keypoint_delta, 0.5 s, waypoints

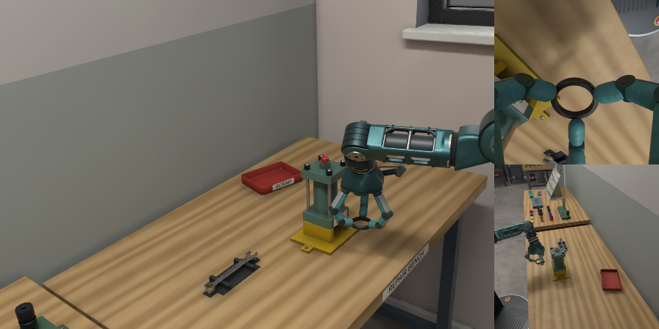R 216 635 1052, 0 100 0, -30 0 -95, 42, tips 0 -31 137, 25 14 136, -25 14 137. Base. Camera 729, -3 41 91, 100 7 0

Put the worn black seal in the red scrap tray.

R498424503496501485505501513t500510495i488493493m513493492 B500500500
